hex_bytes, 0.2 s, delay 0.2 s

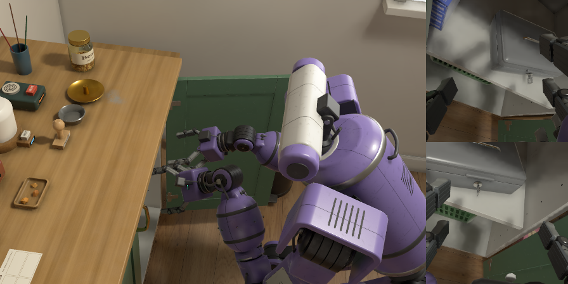R -43 1230 1169, -87 46 15, 7 -20 98, 115. L -80 1197 965, -77 59 25, -25 -63 73, 106. Camera 1377, 5 71 70, 100 -7 0

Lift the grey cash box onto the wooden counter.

86282D8C97E48179A718180885E9008568617742B0
